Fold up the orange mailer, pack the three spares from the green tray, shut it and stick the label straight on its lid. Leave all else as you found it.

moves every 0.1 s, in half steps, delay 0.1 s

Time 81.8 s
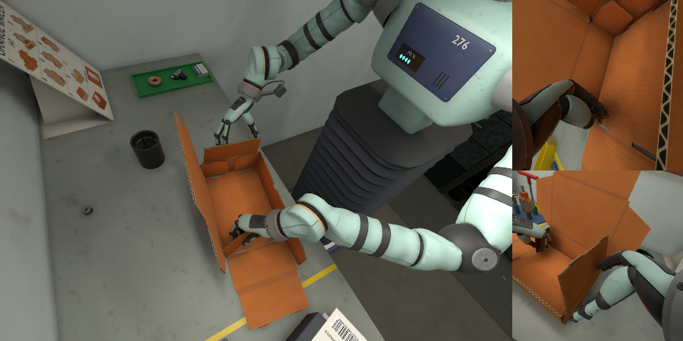C556 R504627352522588458411501455081t513490603i518580606m503590606e542618444 L510649296485597483595509471000t502465602i517464601m504455604e610604280

Ri501500499
Ri501501499
Ri501502499
hold
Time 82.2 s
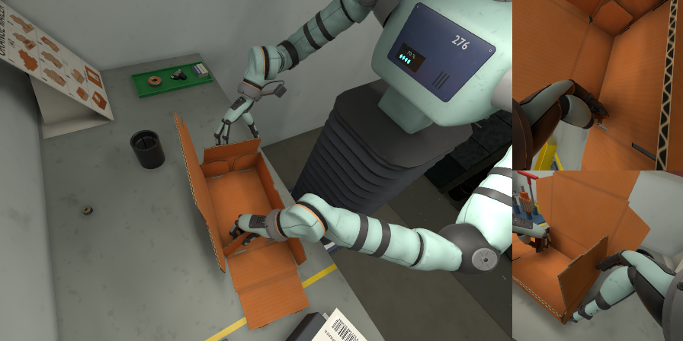C556 R504627352522588458411501455081t513490603i518580606m503590606e542618444 L510649296485598483595509471000t502465602i517464601m504455604e610604280

hold
Ri500501500
Ri501500500
hold
Ri500499500 Lm501518488
hold
Ri500498501
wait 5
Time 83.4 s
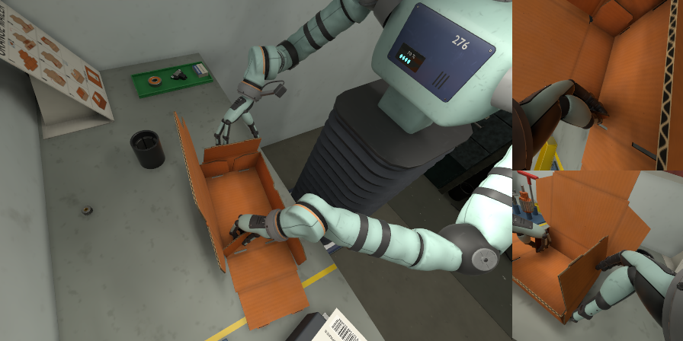C556 R504627352522588458411501455081t513490603i517580606m503590606e542618444 L510649296485597483595509471000t502465602i517464601m504455604e610604280

hold
R520494494502506501500i501500500 L504504502
R536488488505512503500 L504508500
R543486485507514503500i501501500 L506510501
R542488482507514503500 L506512501
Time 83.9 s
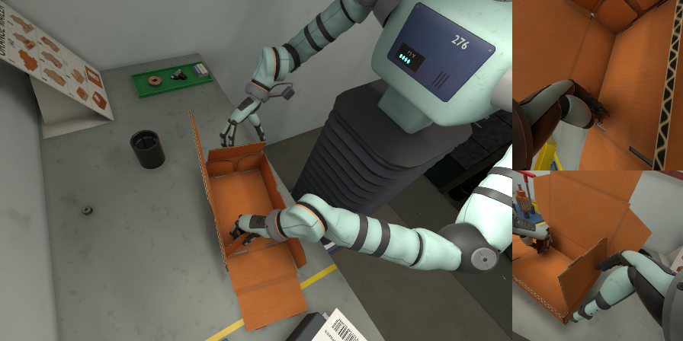C556 R509625350518589459408501460081t513490603i517580606m503590606e543619442 L510649296485597483595510471000t502465603i517464601m504455604e610605280

R532496473507510503500 L504514500
R523502464509504504500i501500499 L503516499
R517512464513500506500i502500499 L503516499
R513518467514498504500i502500500 L503518499499500497500
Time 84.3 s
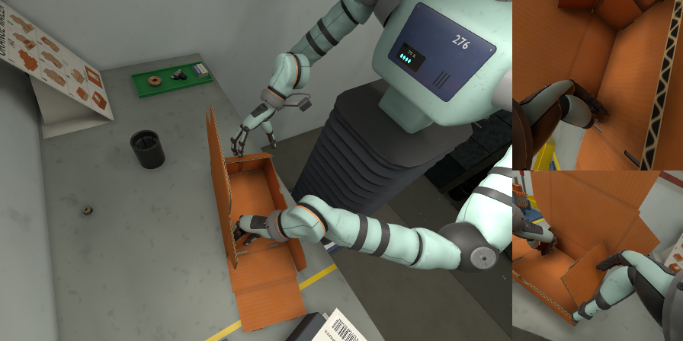C556 R515625345513592464406500466081t513490603i517582606m503590606e545621434 L511651296484597483595510471000t502465603i517464601m504454604e610605280

R508512477508498502500i502499501 L503518499
R501502494i501500501 Lt516461474i499517488m500513493
R491486520495500497500i500505499
R483472545490502493500i499507498
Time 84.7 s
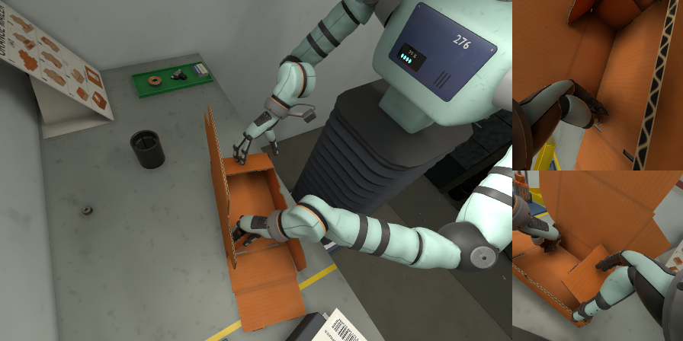C556 R516627342511594468406500466081t513490603i519583606m503590605e545621429 L511651296484597482595510471000t501464602i517463601m505455604e610606281

R478484561489508490500i499507498
R478506561492514489500i499505498
R491528542494520489500i500501500
R505544522497526488500
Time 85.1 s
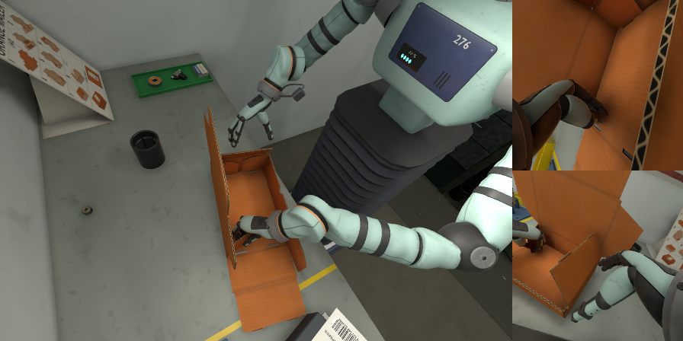C556 R512626354515590460404504474081t513490603i518590604m503590606e547622439 L511651296484597482595510472000t501463602i517463602m506455604e611606281

R509546504500530491500
R509542495503530499500
R509538491505530504500
R508532488504530506500
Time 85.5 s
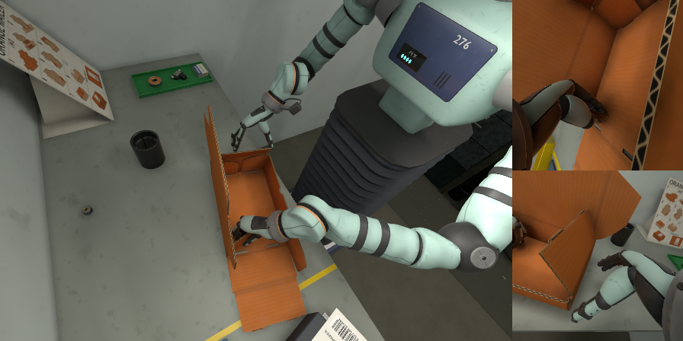C556 R514635355511589457401508493081t513489603i518589604m503590606e556627439 L511651296484597483595510472000t501463602i517463602m506455604e610606281

R504518491503518504500
hold
R498500499
R497500501500500500500
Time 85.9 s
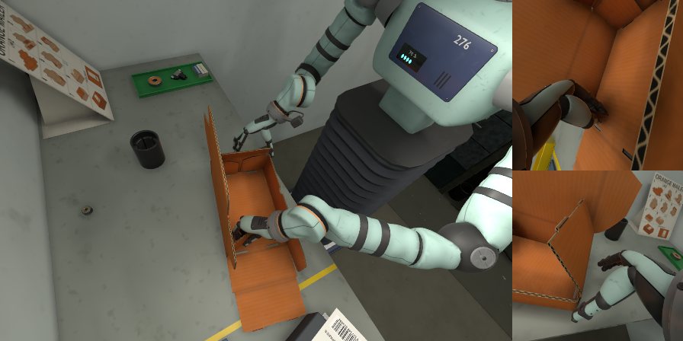C556 R515639354502590457400506507081t513489603i518590604m503590606e561629435 L511651296484597483595510472000t501463602i517463602m506455604e610606281

hold
B500501499
R498498499 B500502497
R496498498500498500500 L501516498501500498500 B499504495
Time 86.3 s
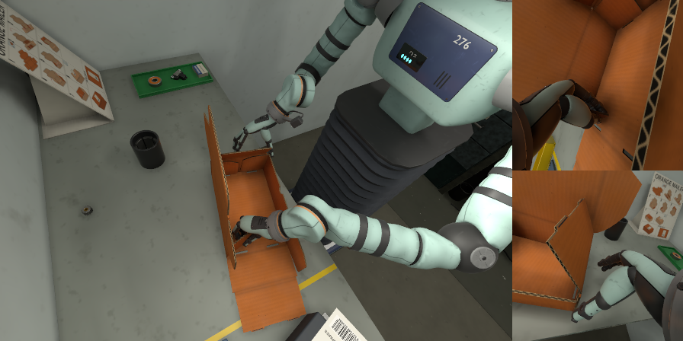C556 R515639354502590457400506507081t513489603i518590604m503590606e561629435 L511651296484597482595510471000t501463602i517463601m506455604e610606281

R492498498 B499505494
R492498498500496500500 L500516500499498497500 B499507493
R490500498500496500500 L498516499499498497500 B498509491
R490500498500496500500 L499516497499498497500 B498510489
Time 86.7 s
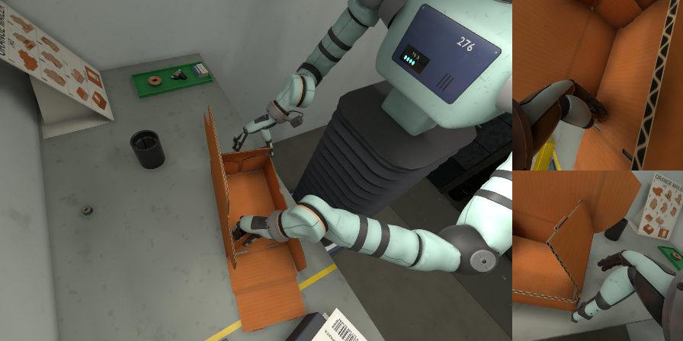C556 R515639354502590457400506507081t513489603i518590604m503590606e562629435 L511651296484597482595510472000t501464602i517463601m506455604e610606279

R490498498500496500500 L501516498501496498500 B498511488
R487498499500494500500 L501516498501496498500 B498512487
R486498498500494500500 L499516497499496497500 B497513486
R486498498500494500500 L499516497499496497500 B497514485
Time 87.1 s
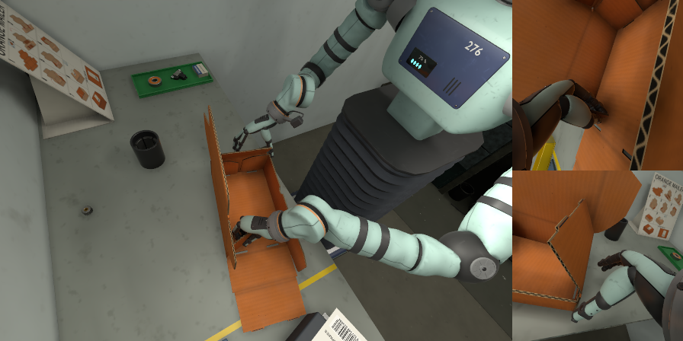C556 R515639354502590457400505507081t513489603i518590604m503590606e565628434 L511651296484597483595511472000t501464602i517463601m506455604e610607277

R486498498500494500500e481490509 L502516496499496497500 B497514484
R486500498500494500500 L499516497499496497500 B497515483
R484500497500494500500 L499516497501496498500 B497516483
R484498497500492500500 L501516498501494498500 B497516483
